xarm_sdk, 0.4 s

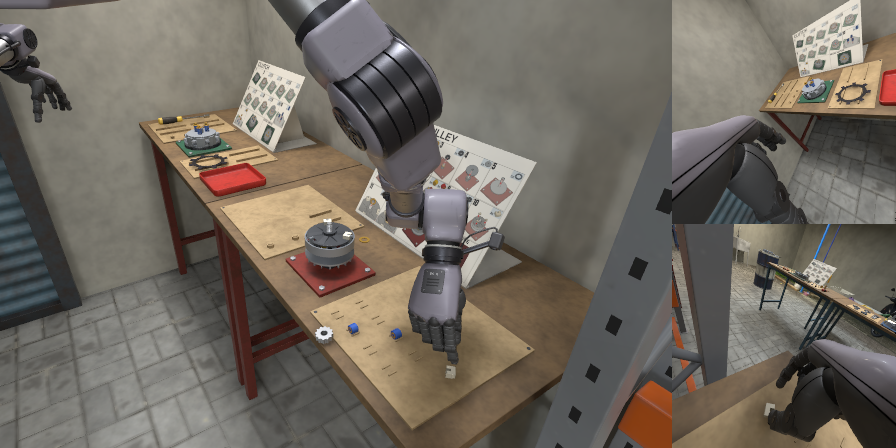R -16 -584 65, -8 -24 -97, -92 40 -2, 16, tips 15 24 124, 22 68 126, 5 44 74, -11 40 66, -27 38 59. L 592 425 260, 0 0 -100, -100 0 0, 96, tips 15 12 123, 26 -105 124, 5 -106 125, -16 -106 122, -40 -102 103. Base. Camera -541 -424 594, 86 5 -50, 6 -100 0
right.set_servo_cartesian([-15.8, -583.7, 65.2, -178.7, -14.5, -113.6])
right.set_gripper_position(146)
right.move_thumb(14.6, 24.2, 124.3)
right.move_index(22.3, 67.8, 125.6)
right.move_middle(5.0, 43.5, 74.0)
right.move_ring(-11.3, 39.9, 65.6)
right.move_little(-27.0, 37.6, 59.5)
left.set_servo_cartesian([592.4, 424.6, 260.0, -180.0, 0.0, -90.0])
left.set_gripper_position(850)
left.move_thumb(15.0, 12.0, 123.1)
left.move_index(25.9, -105.4, 124.4)
left.move_middle(5.0, -106.2, 125.3)
left.move_ring(-16.1, -106.3, 121.7)
left.move_little(-39.7, -102.0, 103.2)
base.move(0.0, 0.0, 0.0)

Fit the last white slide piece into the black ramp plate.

right.set_servo_cartesian([-17.6, -583.5, 47.2, -178.4, -14.9, -113.1])
right.set_gripper_position(148)
right.move_thumb(14.5, 24.3, 124.3)
right.move_index(22.0, 67.9, 125.6)
right.move_middle(5.0, 43.5, 74.1)
right.move_ring(-11.5, 40.1, 65.4)
right.move_little(-27.2, 37.6, 59.3)
base.move(0.1, 0.1, 0.0)
